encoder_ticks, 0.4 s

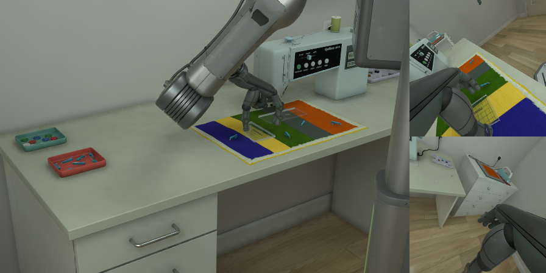R joints 9 44 116 37 -81 20, 568 -451 185, 0 0 -100, 100 0 0, 114, tips 18 -13 147, 25 124 148, 5 125 149, -15 125 145, -33 123 122. L joints -6 40 108 68 -72 -45, 435 395 52, -3 -5 -100, -61 79 -2, 84, tips 18 -4 148, 28 -106 149, 8 -107 149, -12 -48 78, -26 -47 71. Torso joints 818. Camera -1150 254 710, 90 18 -41, 20 -98 0
2147,2550,3367,2467,1121,2279,114,18,-13,147,25,124,148,5,125,149,-15,125,145,-33,123,122,1979,2499,3274,2824,1234,1539,84,18,-4,148,28,-106,149,8,-107,149,-12,-48,78,-26,-47,71,818

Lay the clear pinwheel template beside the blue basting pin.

2147,2550,3367,2467,1121,2279,114,18,-13,147,25,124,148,5,125,149,-15,125,145,-33,123,122,1948,2544,3444,2815,1208,1689,84,18,-5,148,28,-105,149,7,-106,149,-12,-48,79,-25,-47,71,818
